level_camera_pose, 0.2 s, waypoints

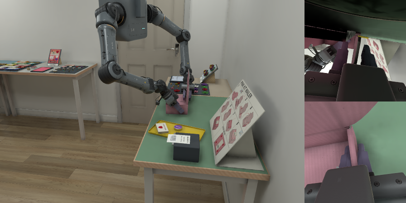R 179 577 1290, 68 73 -8, -12 0 -99, 13. L 241 569 1483, -17 39 -90, 98 0 -19, 30. Base. Camera 605, 0 37 93, 100 1 0
R545644573568573492488500401013 L560642621483539410598500481030 B500500500

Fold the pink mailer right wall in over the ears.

R549645564569572491487500401007 L565642612481539410598500480030
